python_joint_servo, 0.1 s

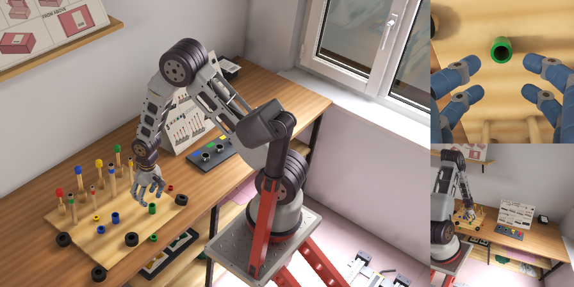R joints -12 45 120 -1 15 -72, 702 99 79, 0 0 -100, 8 100 0, 42, tips 18 -29 146, 18 29 147, -18 29 147, -18 -29 146. Torso joints 475. Base. Camera -217 962 1425, 45 -61 -65, -77 -64 6
arm.servo_j([-0.216, 0.793, 2.093, -0.009, 0.257, -1.263])
arm.gripper.move(0.042)
arm.move_thumb(0.018, -0.029, 0.146)
arm.move_index(0.018, 0.029, 0.147)
arm.move_middle(-0.018, 0.029, 0.147)
arm.move_ring(-0.018, -0.029, 0.146)
torso.move(0.475)
base.move(0.000, 0.000, 0.000)

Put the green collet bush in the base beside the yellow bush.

arm.servo_j([-0.215, 0.845, 2.086, -0.006, 0.206, -1.270])
arm.gripper.move(0.040)
arm.move_thumb(0.018, -0.028, 0.146)
arm.move_index(0.018, 0.027, 0.147)
arm.move_middle(-0.018, 0.027, 0.147)
arm.move_ring(-0.018, -0.028, 0.146)
